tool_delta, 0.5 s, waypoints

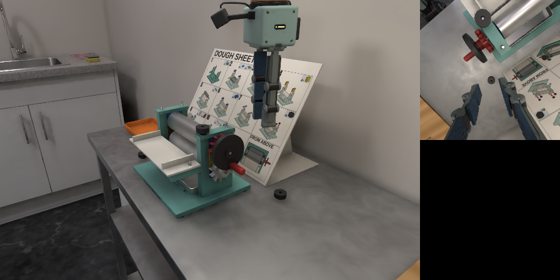R 99 173 527, 1 100 0, -20 0 98, 36. Base. Camera 1171, -1 40 92, 100 2 0

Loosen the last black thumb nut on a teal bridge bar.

R559509447501501619500 B500500500
